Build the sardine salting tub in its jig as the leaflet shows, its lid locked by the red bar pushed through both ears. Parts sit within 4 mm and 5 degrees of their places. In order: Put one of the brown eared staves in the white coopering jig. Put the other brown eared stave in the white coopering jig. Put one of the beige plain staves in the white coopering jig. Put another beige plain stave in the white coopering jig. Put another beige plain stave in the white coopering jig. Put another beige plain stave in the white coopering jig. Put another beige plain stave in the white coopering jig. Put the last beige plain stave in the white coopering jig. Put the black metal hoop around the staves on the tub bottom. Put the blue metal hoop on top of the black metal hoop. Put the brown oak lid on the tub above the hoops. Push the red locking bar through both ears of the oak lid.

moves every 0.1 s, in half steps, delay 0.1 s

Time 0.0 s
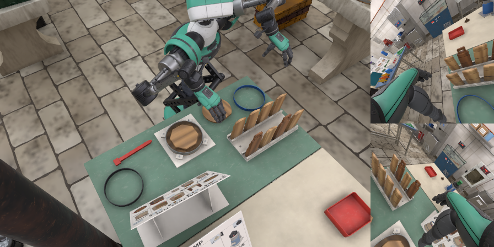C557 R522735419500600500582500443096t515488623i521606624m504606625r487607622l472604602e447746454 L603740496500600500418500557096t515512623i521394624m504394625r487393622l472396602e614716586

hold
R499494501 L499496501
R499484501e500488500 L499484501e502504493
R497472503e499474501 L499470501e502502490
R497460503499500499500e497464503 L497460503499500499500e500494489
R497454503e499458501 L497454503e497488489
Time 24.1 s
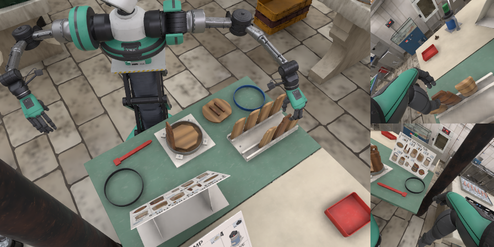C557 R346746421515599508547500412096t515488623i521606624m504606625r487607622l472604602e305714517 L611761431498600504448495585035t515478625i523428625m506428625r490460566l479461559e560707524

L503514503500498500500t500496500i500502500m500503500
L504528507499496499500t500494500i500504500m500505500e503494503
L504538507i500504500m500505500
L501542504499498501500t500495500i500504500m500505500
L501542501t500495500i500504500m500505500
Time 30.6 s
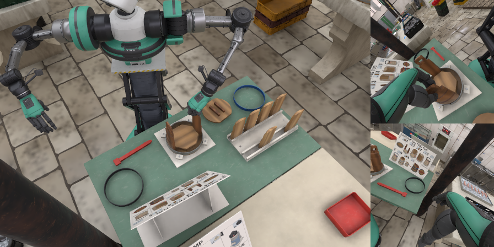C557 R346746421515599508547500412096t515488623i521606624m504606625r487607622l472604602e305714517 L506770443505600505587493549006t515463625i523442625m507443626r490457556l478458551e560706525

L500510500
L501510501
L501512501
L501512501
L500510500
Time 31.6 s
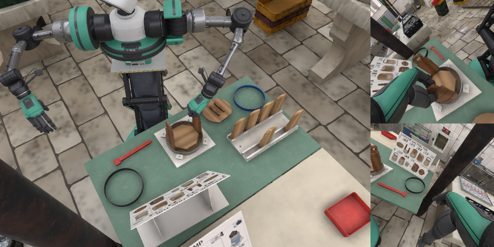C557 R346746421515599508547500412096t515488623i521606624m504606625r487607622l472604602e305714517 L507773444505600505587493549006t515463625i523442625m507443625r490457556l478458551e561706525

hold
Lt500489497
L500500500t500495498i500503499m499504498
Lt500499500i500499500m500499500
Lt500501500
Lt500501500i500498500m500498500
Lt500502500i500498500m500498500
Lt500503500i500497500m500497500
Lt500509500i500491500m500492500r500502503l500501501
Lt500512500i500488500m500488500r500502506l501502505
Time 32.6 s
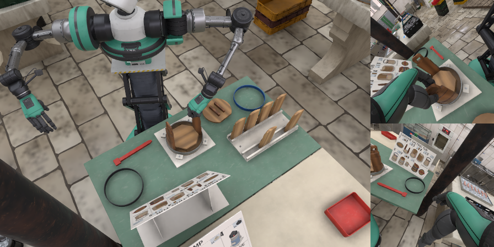C557 R346746421515599508547500412096t515488623i521606624m504606625r487607622l472604602e305714517 L507773444505600505587493549014t515467625i524438625m507439626r490458556l478458551e561706525

Li500491500r500502506l500502504
Li500496500r500500503l501502506
Lr500500502
Lr500500502l501500504
Lr500500502l500500502
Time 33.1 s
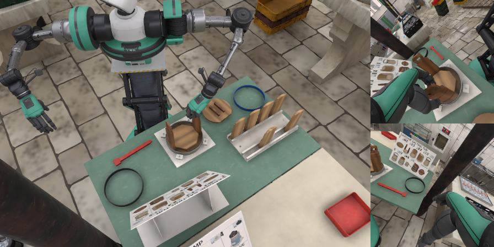C557 R346746421515599508547500412096t515488623i521606624m504606625r487607622l472604602e305714517 L507773444505600505587493549035t515478625i524428625m507428626r490460562l479461558e561706525

Lr500500502
L500490500r500500502
L500476500
L500458500
L500444500
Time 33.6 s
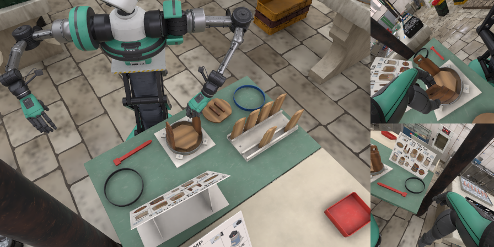C557 R346746421515599508547500412096t515488623i521606624m504606625r487607622l472604602e305714517 L507769443505600504587493549036t515478625i524428625m507428626r490460566l478461560e560706526

L511438497500486500500
L528438492500464500500
L551448487499446501500
L571462485499436501500e488524545
L585474482500432500500
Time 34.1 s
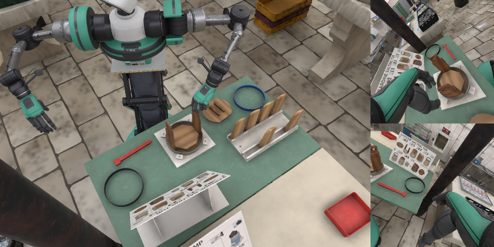C557 R345746421515599508547500412096t515488623i521606624m504606625r487607622l472604602e305714517 L514756442503600505571494570036t515478625i524428625m507428626r490460566l478461560e559707532

L591482479500430500500
L592494484499430499500
L594504485499430499500
L591514488499430499500e494504520
L589524489499430499500e496506510
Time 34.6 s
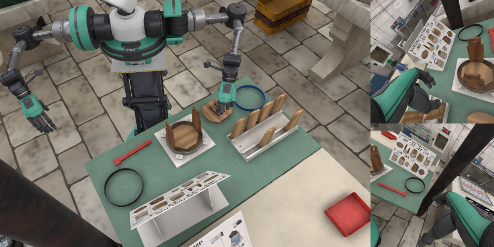C557 R346746421515599508547500412096t515488623i521606624m504606625r487607622l472604602e305714517 L537754437500600506516495599036t515478625i524428625m507428626r490460566l478461560e557711541

L587536489500430497500e500502503
L579546488500430497500e504494490
L564552489499436496500e506494483
L544550491499448496500e506496480
L523544495500466497500
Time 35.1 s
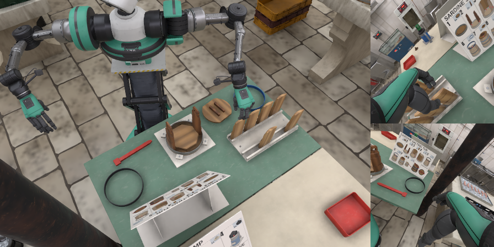C557 R346746421515599508547500412096t515488623i521606624m504606625r487607622l472604602e305714517 L557765434498600504454495589036t515478625i524428625m507428626r490460566l478461560e557711539

L509540497499484499500
L500528500500494500500
hold
L500504500
hold
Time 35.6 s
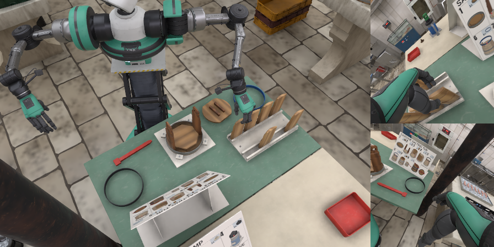C557 R346746421515599508547500412096t515488623i521606624m504606625r487607622l472604602e305714517 L558771434497600504447495585036t515478625i524428625m507428626r490460566l478461560e558710537

hold
hold
L501512501t500495499i500503500m500504499
L504526502499500499500t500493499i500505500m500506499
L504538502t500494500i500505500
L503540500500498500500t500496500i500505500m500505500
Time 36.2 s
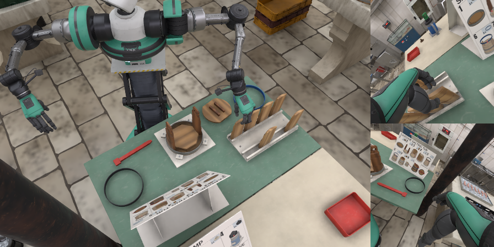C557 R346746421515599508547500412096t515488623i521606624m504606625r487607622l472604602e305714517 L559774434498600503447496585027t515473624i524431625m507432625r490460566l478461560e558709537

L500534500t500497500i500505500m500504500
L500526500t500496500i500505500m500504500
Lt500496500i500505500m500504500
Lt500496500i500505500m500504500
Lt500496500i500505500m500504500
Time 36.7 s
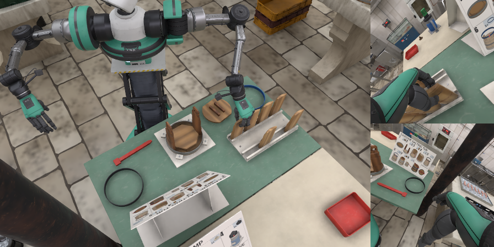C557 R346746421515599508547500412096t515488623i521606624m504606625r487607622l472604602e305714517 L559781434498600504446496584015t515468624i524438625m507438625r490460566l478461560e559709535

Lt500496500i500506500m500504500
L500500500t500501500i500500499m500502500
Lt500494498i499503499
Lt501488496i499504498m499503498r500500497l501499498
Lt501485495i499507498m499505497
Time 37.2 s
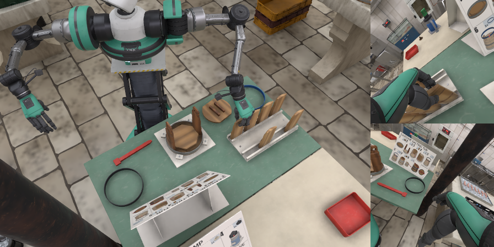C557 R346746421515599508547500412096t515488623i521606624m504606625r487607622l472604602e305714517 L559781434498600503447496584011t515467625i524441626m507441625r490460566l478461560e559709535

Lr500500497l501500497
Lr500500497l501500498
L500496500l500500498
L500482500r500500497l500500498
L499462499500502500500
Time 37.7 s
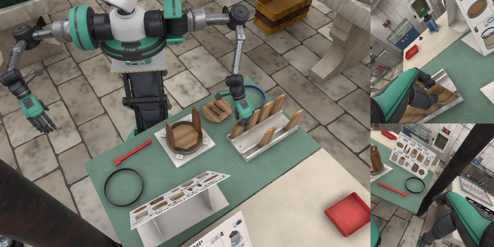C557 R346746421515599508547500412096t515488623i521606624m504606625r487607622l472604602e305714517 L559781434498600504447496584009t515465624i524441626m506441625r490460561l479460556e559709535

L496448498500512500500m500506498r500499497l500499498
L492442497500524500500
L482450493500544500500r500499498l500499498
L472460488500560500500
L465472484500568500500t502488496r500499498l500499498e502502496
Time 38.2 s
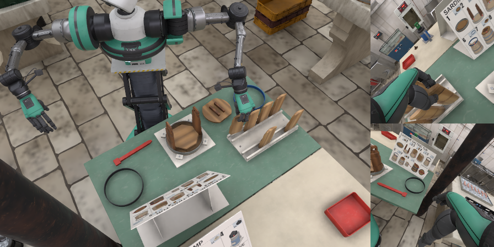C557 R346746421515599508547500412096t515488623i521606624m504606625r487607622l472604602e305714517 L556769433499600504467496594009t515465624i524441626m506441625r490459558l478459553e558709538

L458478482500568500500
L454484483500570500500
L452488488500570500500i498507497r499499499
L452492490500570500500
L451496492500570500500
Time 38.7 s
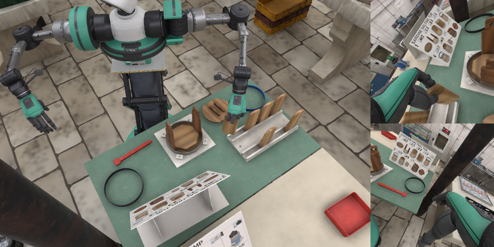C557 R346746421515599508547500412096t515488623i521606624m504606625r487607622l472604602e305714517 L545764429502600504527496596009t515465624i524442625m506441625r490458556l478458551e559707534

L449500493500570500500
L451502495500570500500
L449504496500570500500
L449504496500570500500
L451508497500570500500
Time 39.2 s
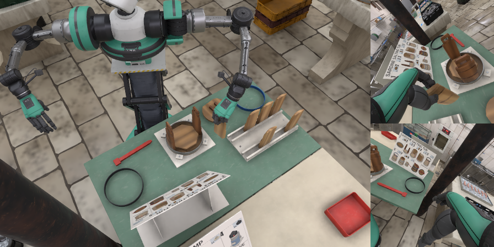C557 R346746421515599508547500412096t515488623i521606624m504606625r487607622l472604602e305714517 L532765428504600502578496562009t515465624i523441625m506441625r490457556l478458551e561704523

L451510497500570500500
L452514499500570500500
Re500502500 L452514499500568500500e490478426
L458514499501560501500
L465510498500552500500
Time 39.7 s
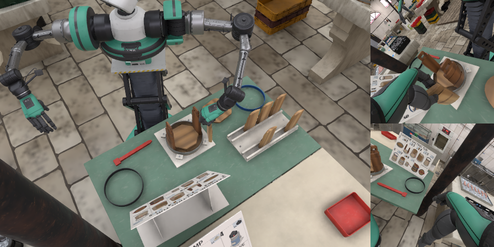C557 R346746421515599508547500412096t515488623i521606624m504606625r487607622l472604602e305714517 L520768427504600499600496505009t515465624i523441625m506441625r490457556l478458551e560700506

L473510501500540500500
L480506500500528500500
L487504501500518500500
L493502501500510500500
L494500500500504500500
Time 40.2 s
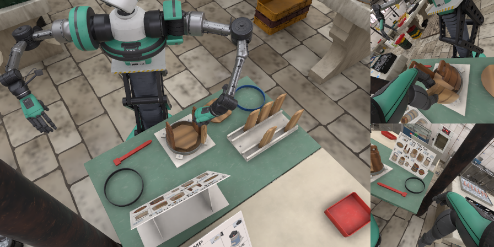C557 R346746421515599508547500412096t515488623i521606624m504606625r487607622l472604602e305714517 L514770427504600498597496477009t515465624i523441625m506441625r490457556l478458551e557697495

L497500500
hold
hold
hold
L490502507500500503500
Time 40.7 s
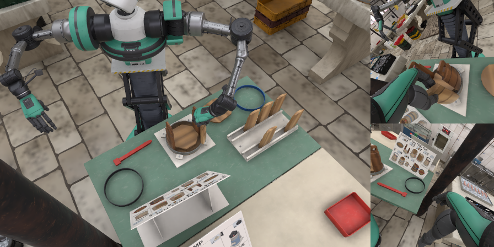C557 R346746421515599508547500412096t515488623i521606624m504606625r487607622l472604602e305714517 L514770427503600498597496476009t515465624i523441625m506441625r490457556l478458551e557697494

L479504512498498504500t501488496i499507498m499506496r500499500
L479506512
L484504507499498501500
L490502504
hold
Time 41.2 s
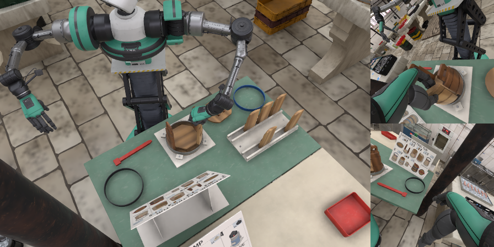C557 R346746421515599508547500412096t515488623i521606624m504606625r487607622l472604602e305714517 L510772429501600498597498478009t515466624i523441625m506441624r490457556l478458551e557698496

L497500500
hold
hold
hold
L500500500503500500500
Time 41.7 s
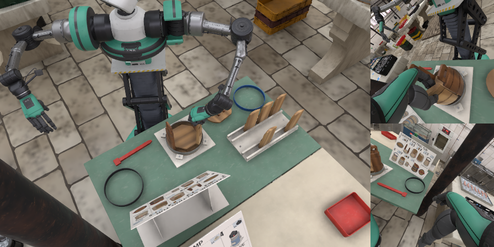C557 R346746421515599508547500412096t515488623i521606624m504606625r487607622l472604602e305714517 L509772429501600498597498478009t515466624i523441625m506441624r490457556l478458551e557698496

L499502499506500497500
L497506497507502496500
L499508499506502497500
L499510501503500500500
L501510501
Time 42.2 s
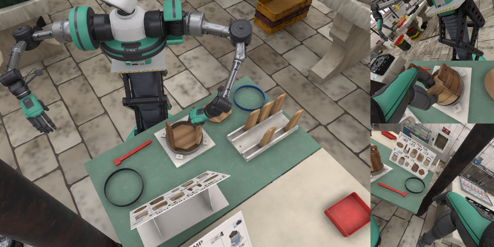C557 R346746421515599508547500412096t515488623i521606624m504606625r487607622l472604602e305714517 L509774429503600502597498477009t515466624i523441625m506441624r490457556l478458551e556698493

L501510501
L501510501
L500510500
L500510500
L500510500
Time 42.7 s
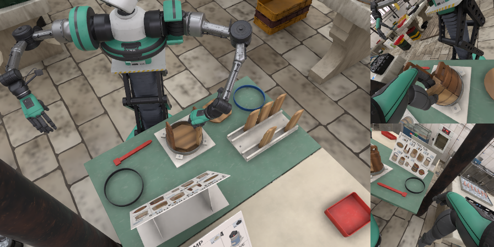C557 R346746421515599508547500412096t515488623i521606624m504606625r487607622l472604602e305714517 L509776429503600502597498477009t515466624i523441625m506441624r490457556l478458551e556699492

L500510500t500488497m500505499
L500508500
L500508500
L500510500
L500510500
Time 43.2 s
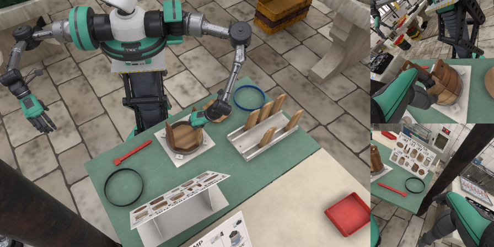C557 R346746421515599508547500412096t515488623i521606624m504606625r487607622l472604602e305714517 L509779429503600502597498477009t515465624i523441625m506441625r490457556l478458551e556699491

L500508500
L500498500
hold
hold
hold
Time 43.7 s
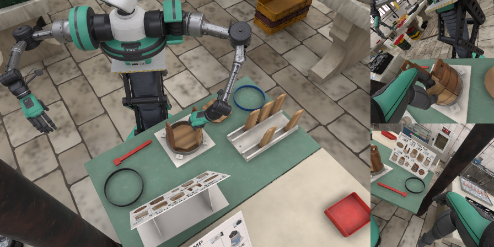C557 R346746421515599508547500412096t515488623i521606624m504606625r487607622l472604602e305714517 L509779429503600502597498477009t514466625i523442625m506441625r490457556l478458551e556700491

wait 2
Lt500493498i499504499m500503498
L500500500t500499500i500501500m500501500
Lt500501500i500499500m500499500
Lt500501500i500498500m500498500
Lt500502500i500498500m500497500
Lt500502500i500497500m500497500
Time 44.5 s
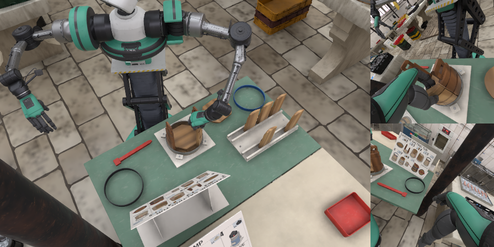C557 R346746421515599508547500412096t515488623i521606624m504606625r487607622l472604602e305714517 L509779429503600502597498477013t514468625i523440626m506439625r490457556l478458551e556700491

Lt500507500i500493500m500493500r500501502l500501501
Lt501510500i500489500m500490500r500502506l500501503
Lr500501504
Lr500503504l501501505
Lr500502504l501501504
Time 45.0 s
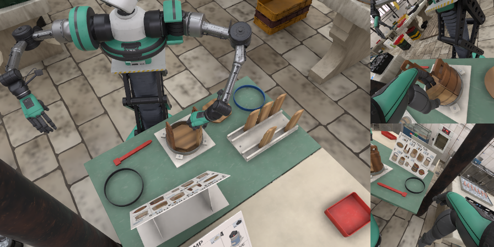C557 R346746421515599508547500412096t515488623i521606624m504606625r487607622l472604602e305714517 L509779429503600502597498477034t515478625i524429626m506429625r490459560l478459554e556700491

Ll500500503
Ll500500502
Lr500500502
L500492500
L500478500r500499501l501500501
L501462501500498500500r500499501
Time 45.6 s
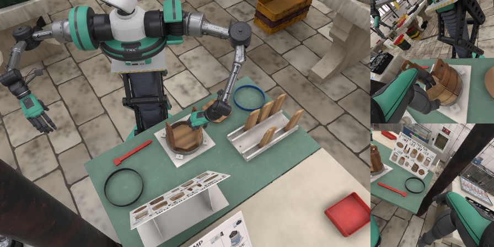C557 R346746421515599508547500412096t515488623i521606624m504606625r487607622l472604602e305714517 L509779429503600502597498477036t515479625i524428626m506428625r490461565l478460559e556700491

L501450501500494500500l500501501
L510444502497482500500
L523444503494464500500
L541448505492448500500
L556450507489438500500l501500500
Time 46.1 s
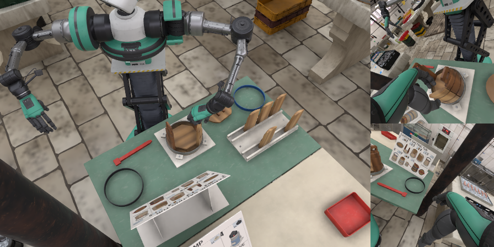C557 R345746421515599508547500412096t515488623i521606624m504606625r487607622l472604602e305714517 L511767429503600500599497490036t515479625i524428626m506428625r490460566l478461560e559698500

L568454510489434500500
L572458512489432497500
L575466514490432496500
L575474517492432494500e488534589
L576484519492432491500e484534582
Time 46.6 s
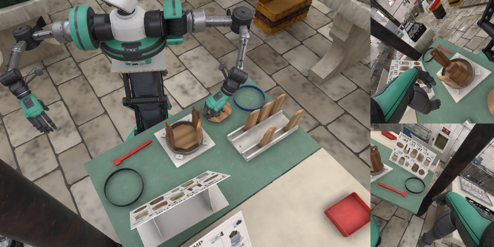C557 R346746421515599508547500412096t515488623i521606624m504606625r487607622l472604602e305714517 L530755432508599493585497552036t515479625i524428626m506428625r490460566l479461560e560706530

L577490520492432491500e481526573
L577494523493432490500e480518563
L579498524496432490500e480516555
L577500523496430490500
L577506523497430489500
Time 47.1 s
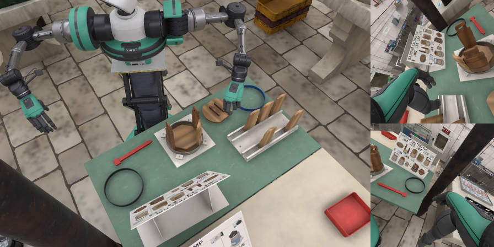C557 R346746421515599508547500412096t515488623i521606624m504606625r487607622l472604602e305714517 L548753437519598494545497589036t515479625i524428626m506428625r490460566l479461560e556711543

L576510522499432487500
L577514520500432486500e497502506
L573526519502432487500
L566540517505432487500
L552552514506436489500
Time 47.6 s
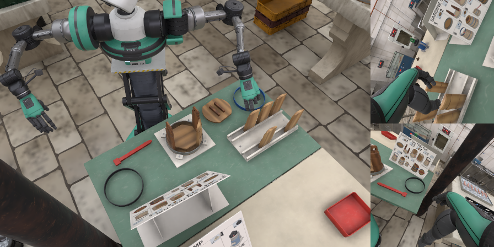C557 R346746421515599508547500412096t515488623i521606624m504606625r487607622l472604602e305714517 L570757443528596509479496598036t515479625i524428626m506428625r490460566l479461560e555710547

L535552508504446490500
L520546503504462493500
L507538502503480494500
L500528500
L499516501e500508497
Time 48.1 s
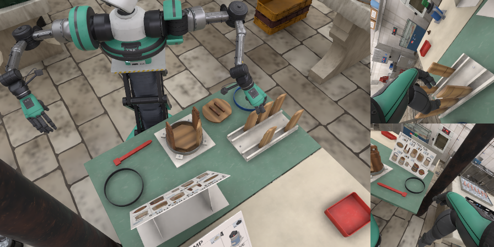C557 R346746421515599508547500412096t515488623i521606624m504606625r487607622l472604602e305714517 L577768445528593522447496585036t515479625i524428626m506428625r490460566l479461560e557708540

L500506500e500506500
hold
hold
hold
L499514501501498501500t500496500i500503500m500502500
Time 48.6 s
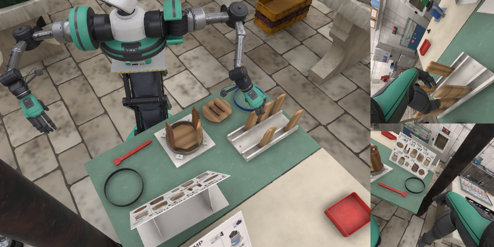C557 R346746421515599508547500412096t515488623i521606624m504606625r487607622l472604602e305715517 L577770445528593522446496584036t515479625i524428626m506428625r490460566l479461560e557708539

L499530501t500493500i500506500m500505500
L500542500499498501500i500506500
L500544500t500494500i500506500m500505500
L500536500t500494500i500506500m500505500
L500526500i500506500m500505500
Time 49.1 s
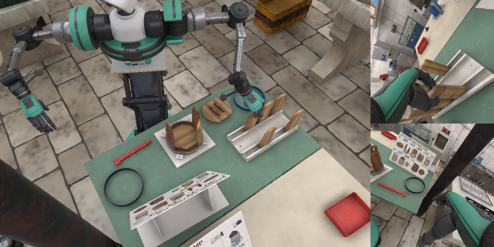C557 R346746421515599508547500412096t515488623i521606624m504606625r487607622l472604602e305714517 L577779446527593523445495584021t515471625i524435626m506434625r490460566l479461560e558708537

L500514500t500494500i500506500m500505500
Lt500494500i500506500m500505500
Lt500496499i500502499m500505500
Lt500499499i500501499m500505500
Lt500492498i499505499m500502499r500500499
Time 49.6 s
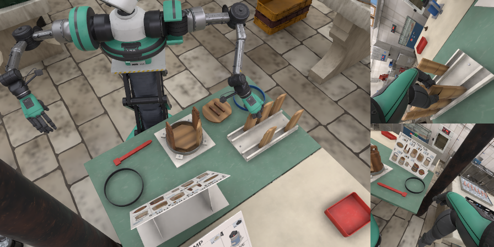C557 R346746421515599508547500412096t515488623i521606624m504606625r487607622l472604602e305714517 L577781445527594523445496584011t515467625i524441626m506441626r490460566l479461560e558707536

Lt501487496i499507498m500503498r500500497l500500498
Lt501482495i499509498m500504497l501500497
Lm500506497r500500497
Lt502484495i498509497r500500497l501499497
Lr500500497
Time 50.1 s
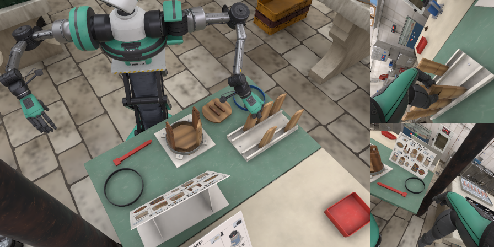C557 R346746421515599508547500412096t515488623i521606624m504606625r487607622l472604602e305714517 L577781445527594522445496584009t515465625i524441626m507440625r490460562l479461556e558707536

L500496500r500500497l500500498
L500482500r500500497l500500498
L500462500
L496446498501510499500t502485495r500499497l500499498e494506520
L490436496501524499500e491508528
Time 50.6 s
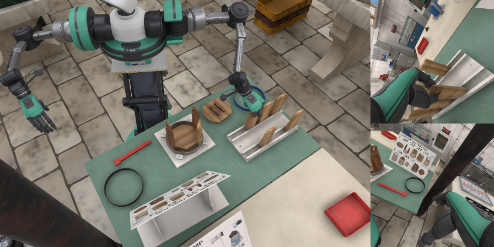C557 R346746421515599508547500412096t515488623i521606624m504606625r487607622l472604602e305714517 L577776445527594522446496584009t515465625i524442626m507440625r490460559l479460553e558707537

L478438488500546500500e486512535
L467446479500562500500r500499499l500499499
L460454472500570500500
L457462472500570500500
L451468469500570500500r499499499l500499499e498500504
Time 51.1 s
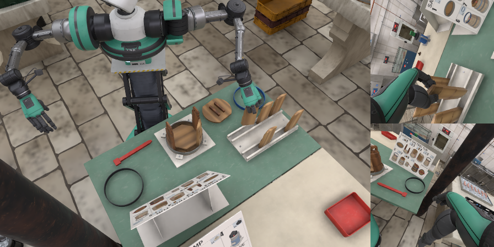C557 R346746421515599508547500412096t515488623i521606624m504606625r487607622l472604602e305714517 L569762440536593506496496600009t515465625i524442626m507440625r490458557l478459552e555708545

L448474469500572500500e502502496
L446480469501572501500e506500486
L444486470501570501500
L441494470500570503500
L441498470499572501500
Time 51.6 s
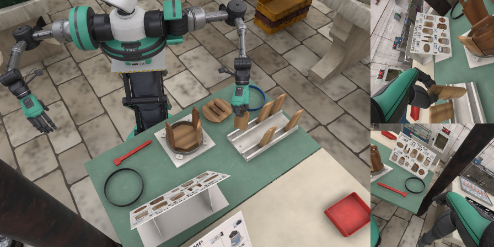C557 R346746421515599508547500412096t515488623i521606624m504606625r487607622l472604602e305714517 L555757431532593484555495583009t515465625i524442626m507440625r490458556l478458551e557708541

L441502470500572500500
L443504472500572500500
L443506472501572501500
L443508472501570501500
L444508470500570500500
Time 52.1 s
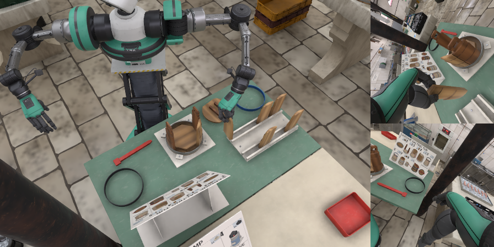C557 R346746421515599508547500412096t515488623i521606624m504606625r487607622l472604602e305714517 L541758424518593469592495540009t515465625i524442626m507440625r490458556l478458551e560705530

L443510472500572500500
L443510472500572500500
L443510472500572500500
L444510473500570500500e487478402
L443510472500570500500e477478400
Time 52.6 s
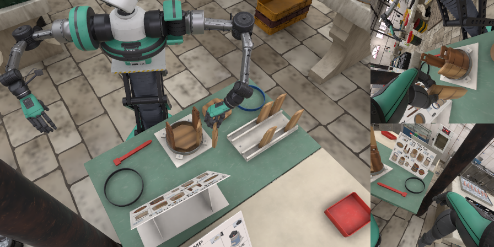C557 R346746421515599508547500412096t515488623i521606624m504606625r487607622l472604602e305714517 L524761416494593465596496472009t515465625i524442626m507440625r490458556l478458551e559699503

L441510473500570500500e467482399
L441514476500570500500e458492399
L440514477500570500500e453494401
L438512479500572500500e448498405
L438510482500572500500e440498414
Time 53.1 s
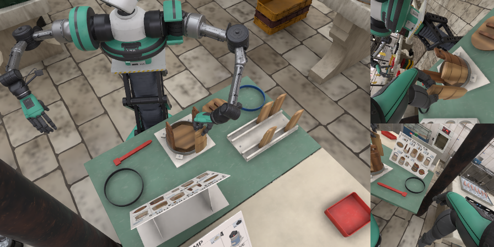C557 R346746421515599508547500412096t515488623i521606624m504606625r487607622l472604602e305714517 L508764410473593475561496420009t515465625i524442626m507440625r490458556l478458551e549696478

L437514486500570500500
L435516490499570499500t503485495r500499500
L436516494499568499500
L442514497500562500500e436506445
L451512497500552500500e444500459
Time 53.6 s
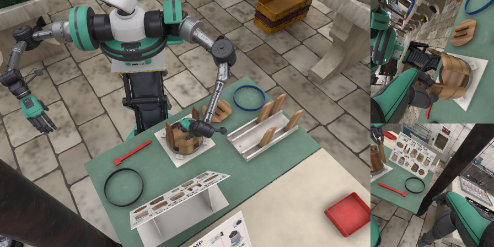C557 R346746421515599508547500412096t515488623i521606624m504606625r487607622l472604602e305714517 L493768409464593493509496401009t516465625i524441626m507440625r490457556l478458551e536698463

L463508499500540500500
L475506499499530499500
L484504501499518499500
L492502500500510500500e490510493
L496500501500506500500e497512497
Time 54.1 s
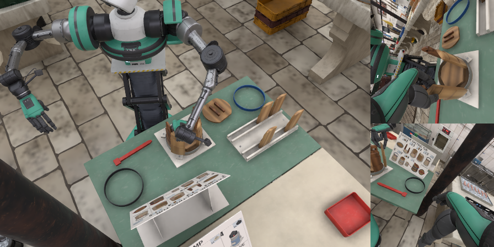C557 R346746421515599508547500412096t515488623i521606624m504606625r487607622l472604602e305714517 L485770409464593503481496402009t516465625i524441626m507440625r490457556l478458551e525699455

hold
hold
hold
hold
hold
